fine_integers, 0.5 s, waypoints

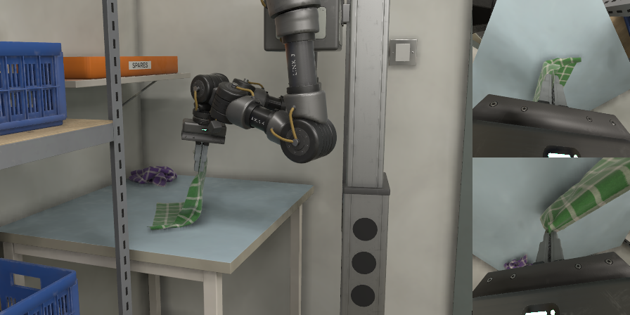R 385 -135 952, 26 9 -96, 16 98 14, 2. L 314 124 952, 18 -7 -98, 93 33 14, 2. Base. Camera -79 1489 1236, 21 -96 -18, -98 -21 -1
38458,-13535,95205,2549,28719,1713,217,31385,12436,95233,17124,24063,608,201,0,0,0

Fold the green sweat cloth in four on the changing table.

38473,-13580,95202,2552,28713,1672,187,31353,12483,95248,17128,24060,612,300,0,0,0
